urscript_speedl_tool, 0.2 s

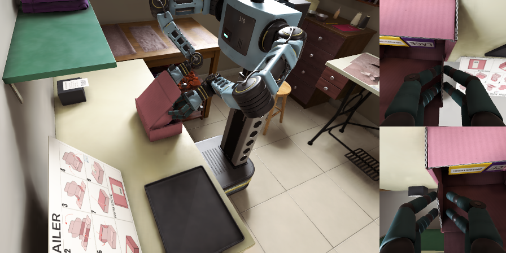R -112 592 849, -81 49 -33, 35 -5 -94, 15, tips 19 -16 131, 19 14 131, -19 14 131, -19 -15 131. L -31 593 664, -80 49 -36, 44 5 -90, 0, tips 19 6 130, 19 -6 130, -19 -6 131, -19 6 130. Base. Camera 1517, 5 71 71, 100 -7 0

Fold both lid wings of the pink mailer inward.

speedl(in_tool([0.002, -0.005, -0.002, 0.00, 0.00, 0.00]), a=5) # right
rq_move(218) # right
set_thumb([0.000, 0.000, 0.000]) # right
set_index([0.000, 0.000, 0.000]) # right
set_middle([0.000, -0.005, -0.001]) # right
set_ring([0.000, 0.005, 0.000]) # right
speedl(in_tool([0.000, 0.000, 0.000, 0.00, 0.00, 0.00]), a=5) # left
rq_move(255) # left
set_thumb([0.000, 0.000, 0.000]) # left
set_index([0.000, 0.000, 0.000]) # left
set_middle([0.000, 0.000, 0.000]) # left
set_ring([0.000, 0.000, 0.000]) # left
set_base([0.000, 0.000, 0.00])
